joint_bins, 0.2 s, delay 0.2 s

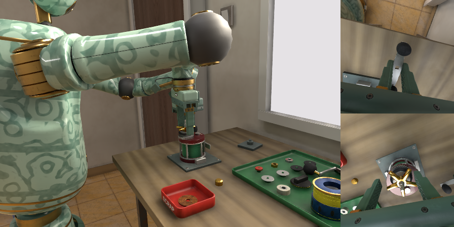R joints 110 37 -101 115 -116 98 -125, 449 -137 918, 0 0 -100, 14 99 0, 66. L joints 77 6 -64 75 107 -131 19, 542 12 857, -1 0 -100, 100 2 -1, 17. Torso joints 252. Base. Camera 97 -799 1146, 40 88 -23, 90 -43 -6

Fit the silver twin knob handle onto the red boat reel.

128 128 128 124 129 128 124 153 128 128 128 128 128 128 128 0 128 128 128 128
